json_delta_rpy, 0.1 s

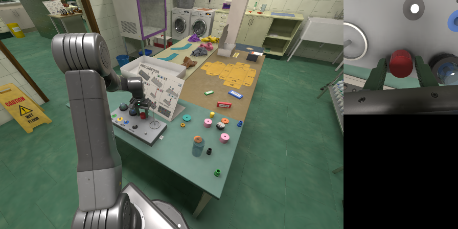R 403 -436 78, 0 0 -100, 91 42 0, 45. Base. Head -52 45. Camera -119 -66 696, 43 -56 -71, -79 -62 0

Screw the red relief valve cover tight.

{"arm": {"rotation": {"roll": -0.1, "pitch": -0.1, "yaw": 0.3}, "grip": 0.05}}
